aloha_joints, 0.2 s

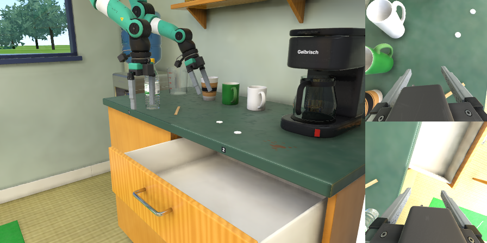R joints -15 42 13 0 -55 15, 385 -97 82, 0 0 -100, 0 -100 0, 80. L joints 3 16 56 0 -47 0, 432 224 86, 42 2 -91, 6 -100 0, 80. Torso joints 597. Base. Camera 1052 -779 286, -57 78 -28, 81 59 -1
[0.056, 0.284, 0.972, 0.000, -0.819, 0.005, 1.00, -0.262, 0.726, 0.230, -0.002, -0.956, 0.264, 1.00, 0.597, 0.000, 0.000, 0.000]

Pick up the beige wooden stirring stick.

[0.053, 0.285, 0.969, -0.006, -0.819, 0.012, 1.00, -0.260, 0.730, 0.219, 0.000, -0.949, 0.261, 1.00, 0.597, 0.036, -0.045, 0.087]
